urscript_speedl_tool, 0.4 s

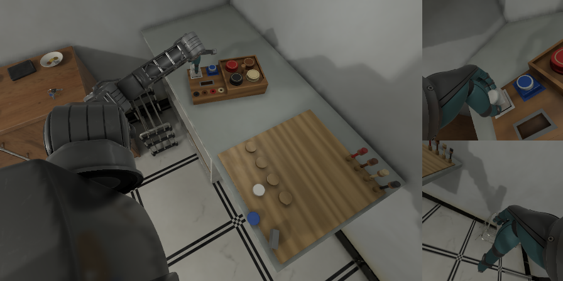R 342 573 -440, 0 100 0, 95 0 31, 96, tips 15 -12 123, 21 106 124, 4 106 125, -13 107 122. L -75 658 717, -1 100 1, 18 2 -98, 40, tips 15 -19 124, 24 -73 125, 7 -73 126, -11 -43 56. Base. Head 72 64. Camera 1502, 0 90 44, 100 0 0

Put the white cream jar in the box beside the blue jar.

speedl(in_tool([0.000, 0.000, 0.000, 0.00, 0.00, 0.00]), a=5) # right
rq_move(0) # right
set_thumb([0.000, 0.000, 0.000]) # right
set_index([0.000, 0.000, 0.000]) # right
set_middle([0.000, 0.000, 0.000]) # right
set_ring([0.000, 0.000, 0.000]) # right
speedl(in_tool([0.000, 0.000, 0.024, 0.00, 0.00, 0.00]), a=5) # left
rq_move(189) # left
set_thumb([0.000, 0.000, 0.000]) # left
set_index([0.000, 0.000, 0.000]) # left
set_middle([0.000, 0.000, 0.000]) # left
set_ring([0.000, 0.000, 0.000]) # left
set_base([0.000, 0.000, 0.000])
set_head([0.00, 0.00])
